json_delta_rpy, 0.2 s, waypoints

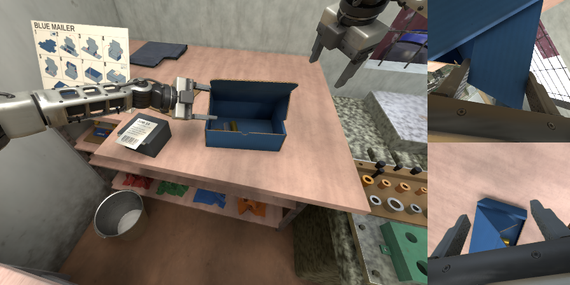R 537 -277 262, 26 -14 -95, -91 -37 -20, 87. L 566 1 138, 26 -90 -34, 73 -5 68, 72. Base. Head 0 49. Camera 118 0 468, 66 0 -75, 0 -100 0

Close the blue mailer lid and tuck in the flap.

{"right": {"position": {"x": 20.0, "y": 30.0, "z": 30.0}, "rotation": {"roll": 4.2, "pitch": 8.5, "yaw": -11.7}, "grip": 0.97}, "left": {"position": {"x": 1.2, "y": 0.1, "z": -2.2}, "rotation": {"roll": -0.7, "pitch": 0.3, "yaw": -0.1}, "grip": 0.57}, "base": {"forward": 0.4, "left": -0.1, "turn_left": 0.0}, "head": {"pan": 0.6, "tilt": -0.2}}
